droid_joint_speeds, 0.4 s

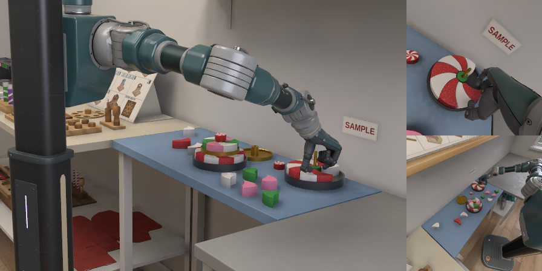R joints 96 113 -117 106 58 -37 42, 347 -570 845, 4 3 -100, 86 -52 2, 25, tips 17 18 107, 18 72 108, 7 45 63, -10 42 56, -22 42 51. Torso joints 671. Base. Camera -1097 -1002 1307, 85 46 -24, 48 -87 3

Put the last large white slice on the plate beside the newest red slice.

[-0.05, 0.05, 0.34, 0.31, 0.49, -0.18, -0.71, 0.74, 0.000, 0.005, -0.003, -0.001, 0.004, 0.000, 0.000, -0.002, 0.021, 0.000, -0.001, 0.013, 0.000, -0.003, 0.014, -0.001, 0.000, 0.000, 0.000]
